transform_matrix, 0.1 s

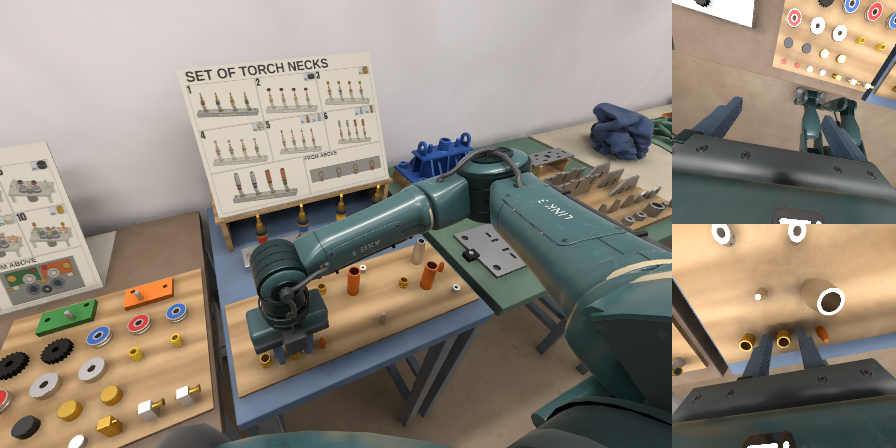R 353 -67 823, 0 0 -100, -2 -100 0, 35. L 314 364 1067, 0 0 -100, 0 -100 0, 110. Base. Head -24 41. Camera 106 -34 1315, 69 -31 -65, -41 -91 0
right matrix: 1.000 -0.024 0.000 0.353 -0.024 -1.000 -0.003 -0.067 0.000 0.003 -1.000 0.823; gripper: 0.035
left matrix: 1.000 0.000 0.000 0.314 0.000 -1.000 0.000 0.364 0.000 0.000 -1.000 1.067; gripper: 0.110
base: 0.000 0.000 0.000
head: -0.419 0.714

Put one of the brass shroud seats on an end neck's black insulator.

right matrix: 1.000 -0.024 -0.001 0.354 -0.024 -1.000 -0.002 -0.067 -0.001 0.002 -1.000 0.823; gripper: 0.011
left matrix: 1.000 0.000 -0.001 0.314 0.000 -1.000 0.000 0.364 -0.001 0.000 -1.000 1.067
